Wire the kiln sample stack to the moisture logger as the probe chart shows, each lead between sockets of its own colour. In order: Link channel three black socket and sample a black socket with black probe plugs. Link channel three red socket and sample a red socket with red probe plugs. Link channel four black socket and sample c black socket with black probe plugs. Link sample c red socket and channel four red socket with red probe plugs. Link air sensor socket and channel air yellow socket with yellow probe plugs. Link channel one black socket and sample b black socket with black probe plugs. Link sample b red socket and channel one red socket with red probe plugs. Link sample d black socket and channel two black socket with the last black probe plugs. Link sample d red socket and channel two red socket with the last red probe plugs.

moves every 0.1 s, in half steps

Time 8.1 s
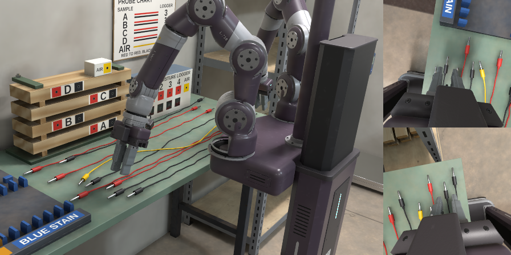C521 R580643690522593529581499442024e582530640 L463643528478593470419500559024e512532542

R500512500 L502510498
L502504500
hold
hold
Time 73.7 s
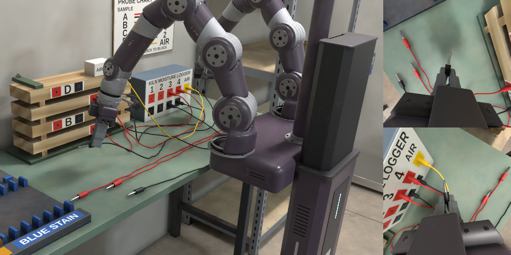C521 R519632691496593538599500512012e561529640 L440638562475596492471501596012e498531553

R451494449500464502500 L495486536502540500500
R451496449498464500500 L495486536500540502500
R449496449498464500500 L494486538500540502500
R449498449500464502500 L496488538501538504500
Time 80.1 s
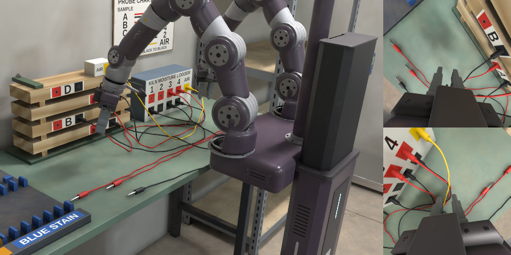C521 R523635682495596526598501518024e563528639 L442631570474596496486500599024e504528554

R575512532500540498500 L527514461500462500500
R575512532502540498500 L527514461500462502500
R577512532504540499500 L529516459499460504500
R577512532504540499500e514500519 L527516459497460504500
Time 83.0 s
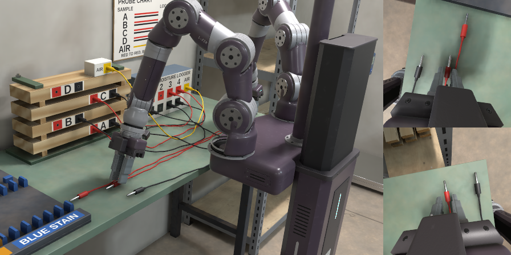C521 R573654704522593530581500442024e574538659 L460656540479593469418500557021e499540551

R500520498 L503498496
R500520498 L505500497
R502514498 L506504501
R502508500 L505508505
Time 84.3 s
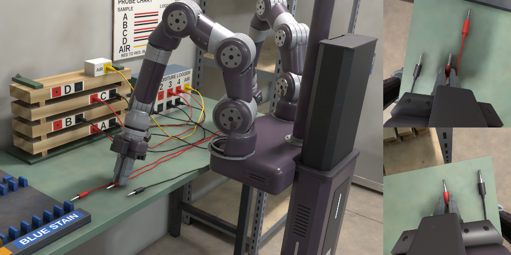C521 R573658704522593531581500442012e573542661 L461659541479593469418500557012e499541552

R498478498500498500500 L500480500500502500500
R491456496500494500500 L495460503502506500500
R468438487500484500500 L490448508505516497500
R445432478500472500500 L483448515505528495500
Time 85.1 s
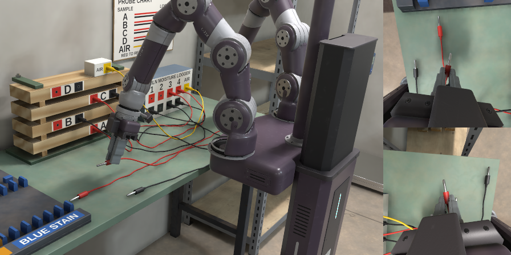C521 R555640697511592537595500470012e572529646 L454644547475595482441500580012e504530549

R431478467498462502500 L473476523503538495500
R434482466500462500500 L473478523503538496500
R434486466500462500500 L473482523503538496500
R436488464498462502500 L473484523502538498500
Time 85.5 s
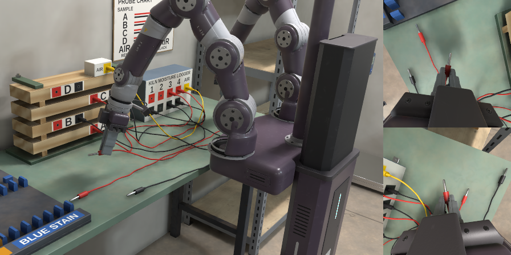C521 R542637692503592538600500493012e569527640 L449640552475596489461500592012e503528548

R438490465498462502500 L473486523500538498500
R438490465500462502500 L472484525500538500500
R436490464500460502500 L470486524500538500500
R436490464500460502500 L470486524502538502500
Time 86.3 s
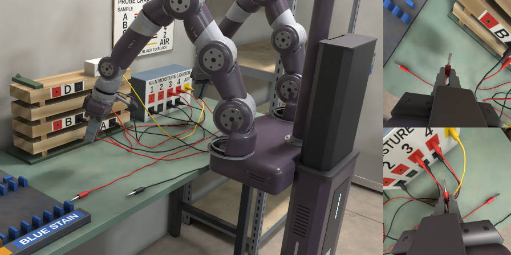C521 R513632676482593533587499549012e564527634 L435634563471596505518500598012e499530549

R427494458500462502500 L467490530503538507500
R423498459500460502500 L465492532503538507500
R416508460500460502500 L462494533504538509500
R414518464500464500500 L462498533504536509500
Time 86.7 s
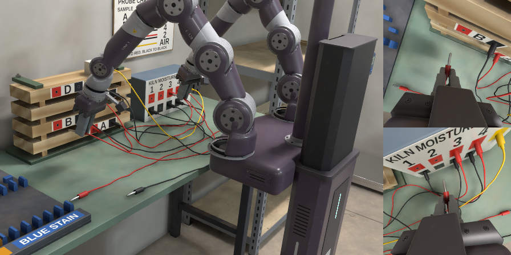C521 R497632667474593527570499571012e557529632 L427633569470594515544500590012e495532549

R430526473500472500500 L467504530505530507500
R452526486498480502500 L475506523503520505500
R472514498 L483502515502510502500
R484504507500496502500 L490498510
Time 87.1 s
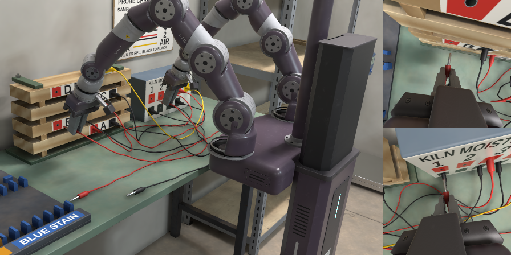C521 R485637664470593522559500581012e549535634 L421634574470593522558500581012e490535550

R492498509 L494498507
R495498505 L497498505
hold
hold
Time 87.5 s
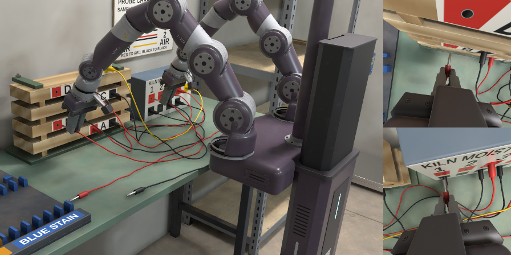C521 R484637665470593522558500581012e548535634 L420634576470593522558500581012e489536551

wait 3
R502500502
L502496500
hold
hold
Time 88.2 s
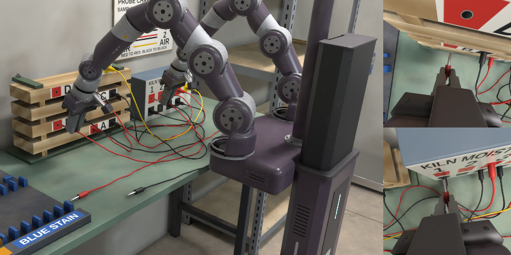C521 R484637665470593522558500581012e548536634 L420634576470593522558500581012e489536551

hold
R497498504 L496500501
R491498506 L487500503500502502500
R488498508 L484500507
R490498508 L488498510
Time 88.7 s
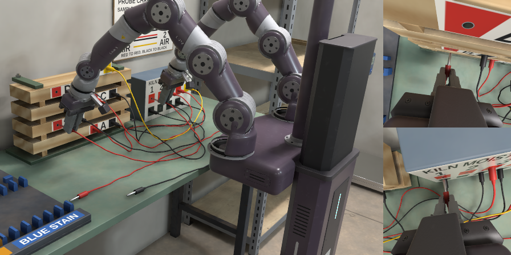C521 R482637666470593522558500581012e547536635 L417634576469593522559500581012e488537551

R492498511500500502500 L487496512
R487498512 L487496512
R483498513 L483498513
R480498516 L478496518
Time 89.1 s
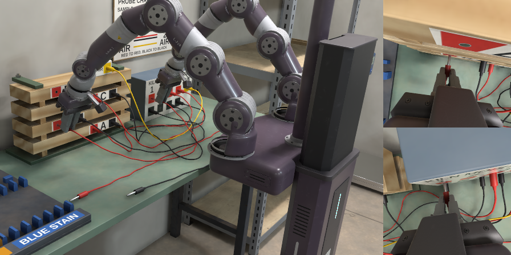C521 R479637668470593522558500581012e545538636 L414634579470593522559500581013e486539553

R480498516 L480496516
R477498520 L478498518
R476498519 L478498518
R471498523 L473496521
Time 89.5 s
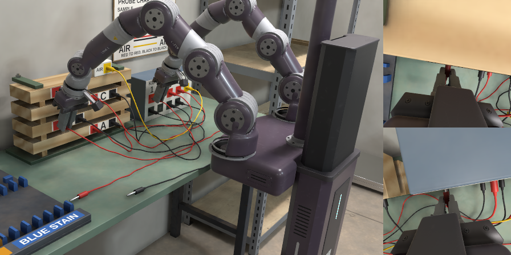C521 R476637670471593521558500581012e543541638 L412634580471593521559500581013e483542554

R476500519 L473496521
L478496518
R490498510 L492496509
R497498505 L499494504503500505500
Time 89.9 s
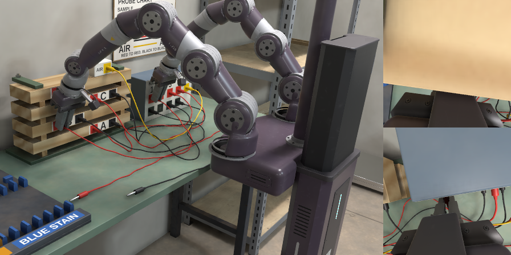C521 R475637671471593521558500581012e542542638 L410635582471593521559500581013e482543555

R502498502503500505500 L504494501
R504498501 L509494498
R504498501
R504498501
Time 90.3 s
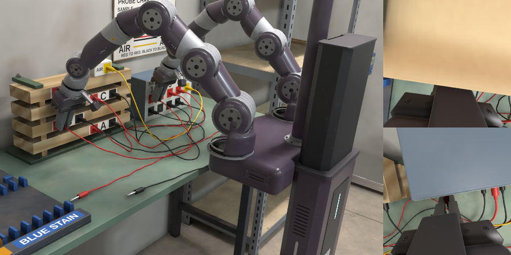C521 R475637671470593522558500581012e543540638 L410635582469593522559500581013e483542554

hold
hold
L504496499
hold
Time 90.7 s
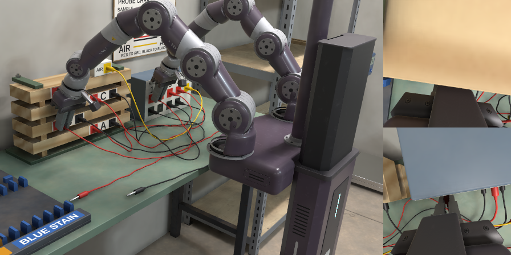C521 R475637671469593522558500581012e543540638 L410635582469593522559500581013e483542554

hold
hold
L502496500
hold
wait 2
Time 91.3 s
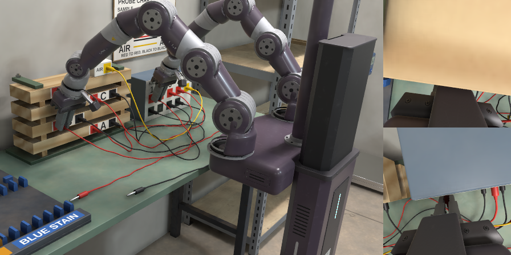C521 R475637671469593522558500581012e543540638 L410635582469593522559500581013e483542554

R504498499500500500512 L504498499500500500511
hold
hold
hold
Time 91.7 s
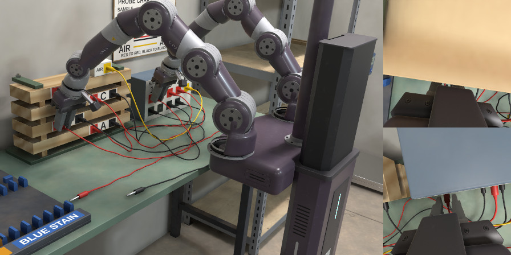C521 R475637671469593522558500581024e543540638 L410635582470593522559500581024e483542554

R504494499 L504494499
R513478497 L514476493
R530462494500504500500 L526458483500496500500
R561456500498514498500 L545452471498484498500
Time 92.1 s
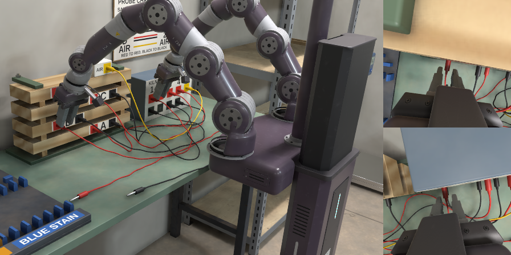C521 R479632670470593523560500580024e546537636 L414629579469593521557500582024e487539553

R590462510495526495500 L557460461497472495500
R604478520493532492500 L562478458495466493500
R603494523493536492500 L560494459496464491500
R599502525495538493500 L555504460496464491500
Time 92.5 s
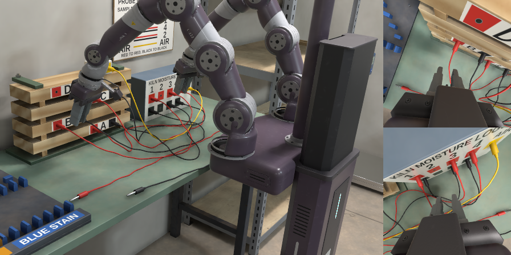C521 R500628674479595524577501564024e558530635 L426626571469594512535500594024e497531550

R596506522495538495500 L551508462496464491500
R592508519495538495500 L550510463497462493500
R588508518495538495500 L550510465499462494500
R586510518495538497500 L548512465499464494500
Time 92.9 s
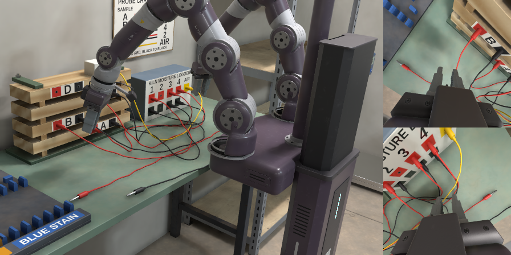C521 R518630679488596525591501541024e565527636 L436628563472596503509499600024e502528549

R584512517496538497500 L546512467499464496500
R582514517498538498500 L545514469498464498500
R582514517498538498500 L545514469498464498500
R582512517500538498500 L543514468500464498500
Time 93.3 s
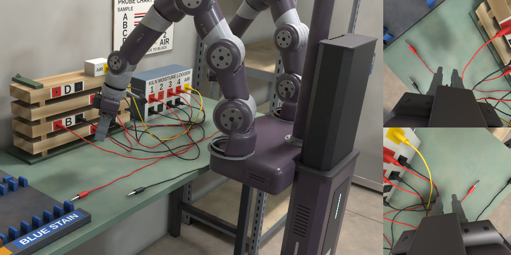C521 R535633682495597525599501515024e571525637 L445631556474596496483499598024e506526548

R583512515502538498500 L543514468500462500500
R583514515502538498500 L543514468500464502500
R582514517504538499500 L545514469498464502500
R584514517506538499500 L545514469497464504500
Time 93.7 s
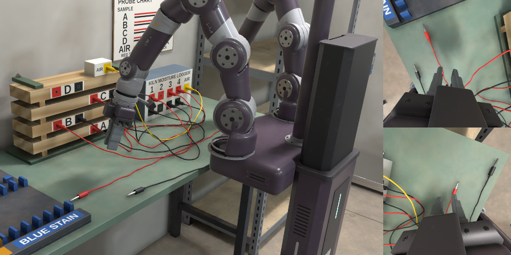C521 R552636686503596528599501488024e575525638 L454635550475596489457499590024e510525546

R587514516507538497500 L546516467497464505500
R590514517507538497500 L548516465497462505500
R594514520507538495500 L550516463495462505500
R598516520507538495500 L551516462495464505500
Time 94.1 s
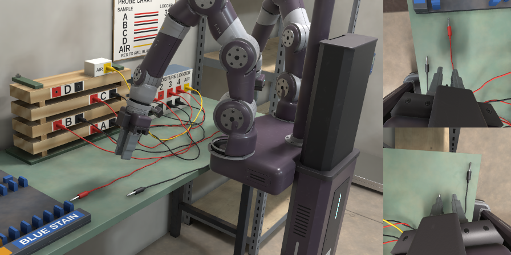C521 R571640690512595530592500461024e580526640 L464639542475595479435499576024e514526546

R598516520507536495500e524508521 L553518460495466505500
R590514517507530495500 L552518464495468503500e511504496
R579512514507524495500e512508511 L548516467495474503500e511506498
R557508512505516495500 L536514475496482501500
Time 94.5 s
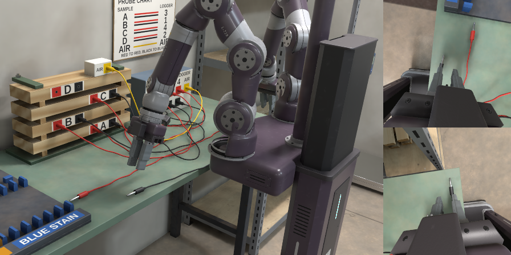C521 R589643694520593531583501444024e585528644 L474642535477593472421499561024e517527545

R537506508503510496500 L526510481498488502500
R518504504 L512508490
R506506501 L505508495
hold
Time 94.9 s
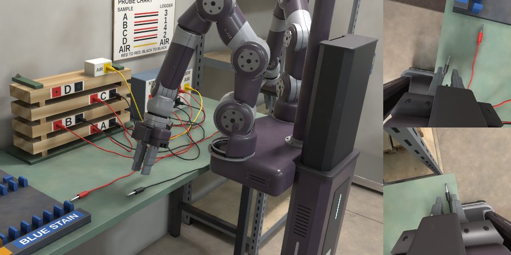C521 R592644694522593531581500442024e587530646 L476644533478593470419499558024e519528544

hold
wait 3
L500500500
R498498500 L498500500
hold
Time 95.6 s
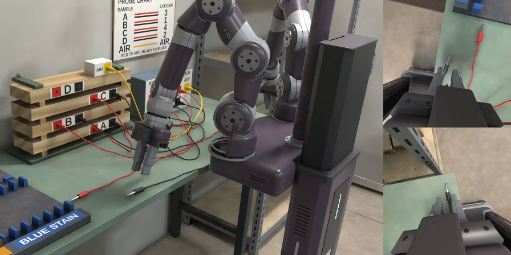C521 R592645694522593531581500442024e587530646 L476644533478593470419499558024e518529544

hold
R500502498 L500502498
R501516496 L500518500498506500500
R499534496 L502534502498512500500
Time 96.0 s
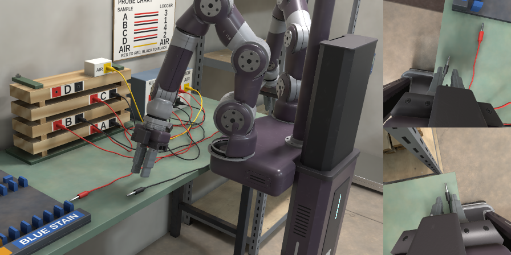C521 R592647694522593531581500442024e586531647 L476647533477593470420500561024e517530544

R497546495 L504546503500514500500
R496548497 L504550503500514500500
R498542498 L502544500500510500500
R498530498 L502530500e473520505
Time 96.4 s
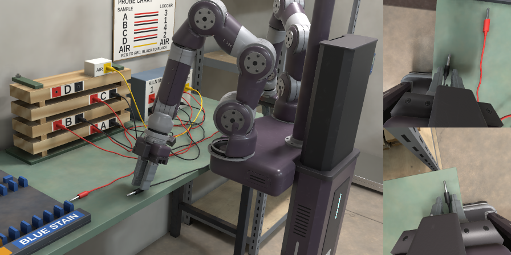C521 R592657694522593531581500441024e585539650 L476657533475592471426500567024e514538545

R500516498e499512504 L502518500e476508505
R500508498e499504504 L500510500e489506502
Re499502504 L500504500e500504500
Le500502500
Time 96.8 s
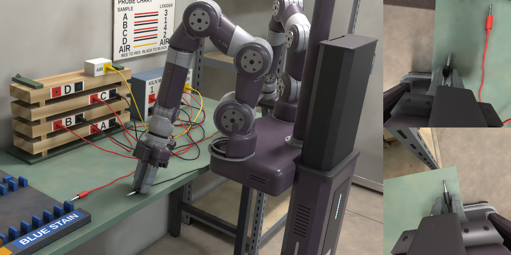C521 R592658694522593531581501442025e585541651 L476659533475592472426500567024e511539546

R500502498498500500500
hold
hold
R500502498500500500476 L500502500500500498476
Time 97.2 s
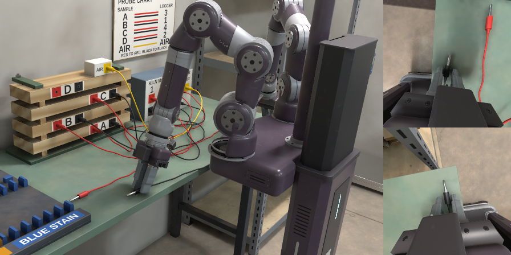C521 R592658694522593531581500441024e585540652 L476659534475592472426500567024e511539546

hold
hold
hold
R500498500 L502498498
R496480499500498500500e502488482 L500480500
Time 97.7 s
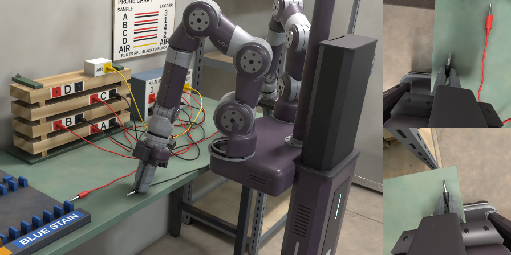C521 R592658694522593530581500441013e585540652 L476659534475593472426500567013e511539546

R488456500500494500500 L495458503500504502500
R462436498500484500500 L488434510497516504500
R435432497500474500500 L479418520495528505500
R417440495498466500500 L474418527493532505500
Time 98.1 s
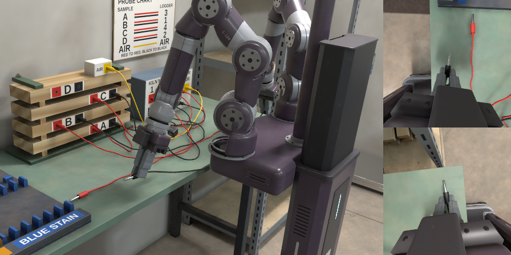C521 R584647693519592533587500451013e583532645 L474646536470592473433500574013e517529545

R408452491498462500500 L472426529495534505500
R406464489500462500500 L469434530495534505500
R411472486500462502500 L469438530496536507500
R414478482500460502500 L469442532497536505500
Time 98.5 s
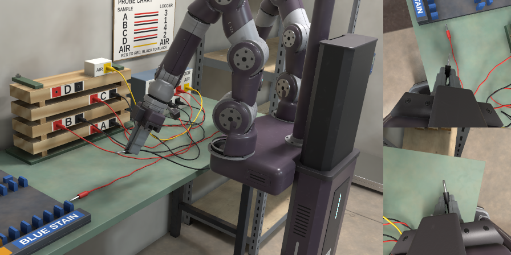C521 R565638691510592537597499475013e579526639 L468632543460589479453500588013e527522544

R416482483500460502500 L470446537499536506500e535488489
R416486481500462502500 L467452540499536504500e530494492
R418488481498460502500 L467454542499536504500e524498493
R419490479500460502500 L466460544502534502500
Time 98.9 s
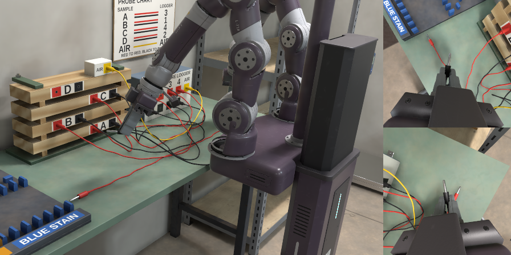C521 R549636687501592538600499500013e575525636 L462622550454588487475501597013e533520542

R419490479500460502500 L468462546502536502500
R421490479500462502500 L466468548500536500500
R421490477500462502500 L465470550500536498500
R419490477500460502500 L465474552500536498500
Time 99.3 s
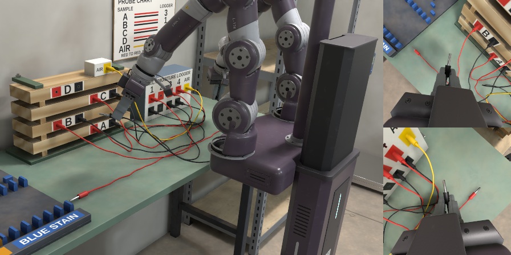C521 R531633682489593536595499530013e570525635 L454614561452588501503500600013e532519542

R417490479500460502500 L467476552501536496500
R415492478500460502500 L467476552501536496500
R413496478500462502500 L466476554499536494500
R411512477500462500500 L463478558499536494500
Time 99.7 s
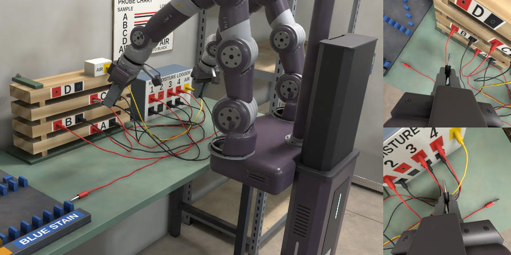C521 R513632678479593532583499556013e564527635 L447609572457590512528500596013e526519545

R412530480500460500500 L461480561499536494500
R425556488500462502500 L458484565497534493500
R442574494499464504500 L456490566497532493500
R463570501500472502500 L463500558497526495500
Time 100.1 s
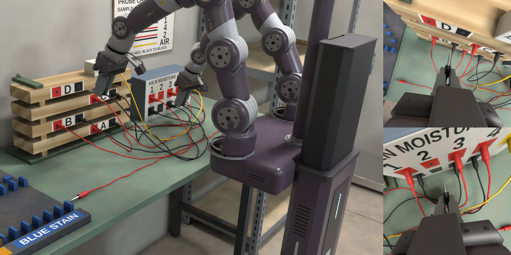C521 R497643675472593525565499576013e551535640 L438606586466592520551500586013e514522550

R481554502500482502500 L473506543498520498500
R489528504500492502500 L483506525
R491508506 L487500512
R492500507 L493498505
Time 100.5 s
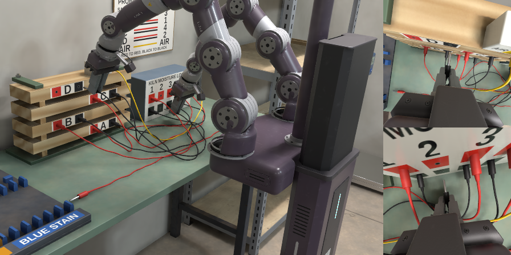C521 R493650676470593522559500581013e546540643 L433607593469593522558500581013e508525554

R495500505 L493498503
R497498504
hold
hold
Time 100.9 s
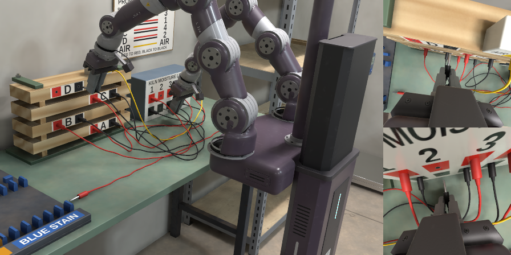C521 R492650677470593522559500581013e545541644 L432607593469593522558500581013e507526554

hold
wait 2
L504498499
hold
hold
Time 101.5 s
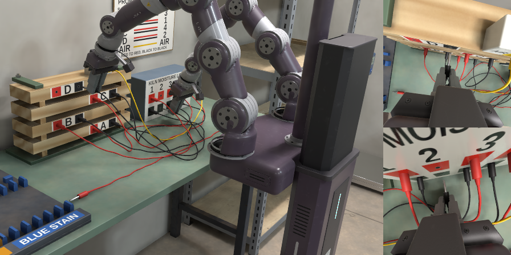C521 R492650677470593522559500581013e545541644 L432607593469593522558500581013e507526554

hold
R495498503 L496500501
R491498506 L489502504500502500500
R491498506 L489500506
